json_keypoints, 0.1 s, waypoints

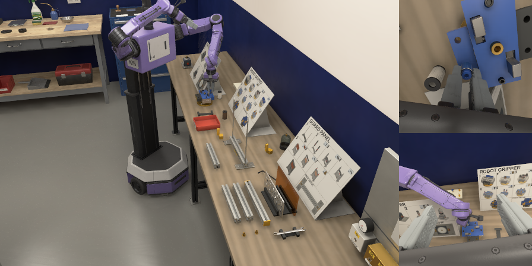R 388 48 560, 47 67 -57, 82 -57 0, 94. L 423 185 83, 0 0 -100, -92 -40 0, 17. Base. Camera 1741 -1558 1138, -53 65 -54, 78 63 -2
{"right": {"points": [332.2, -32.4, 628.4, 341.8, 80.9, 559.8, 435.2, 15.5, 559.6]}, "left": {"points": [423.1, 184.9, 203.2, 406.0, 177.7, 83.2, 439.6, 192.2, 83.1]}, "base": [0.0, 0.0, 0.000]}

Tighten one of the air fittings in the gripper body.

{"right": {"points": [332.1, -31.5, 628.9, 342.5, 81.8, 560.2, 435.4, 15.7, 560.0]}, "left": {"points": [430.2, 185.4, 203.2, 421.2, 190.8, 83.2, 438.8, 180.4, 83.1]}, "base": [-0.2, 0.0, 0.000]}
